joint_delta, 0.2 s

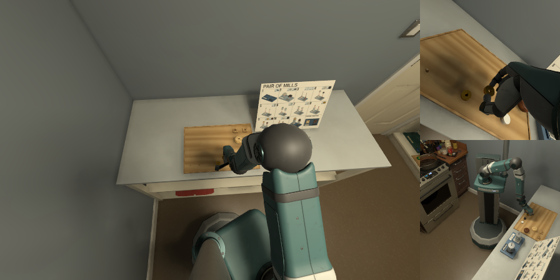R joints -72 53 119 -29 10, 195 480 60, -10 5 -99, 44 90 0, 11, tips 17 27 107, 18 64 108, 6 44 67. Torso joints 772. Base. Head 62 62. Camera -30 230 885, 22 42 -88, 88 -47 0

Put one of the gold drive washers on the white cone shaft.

R559465512523494498t500501499i500497499m500500500 B500500500
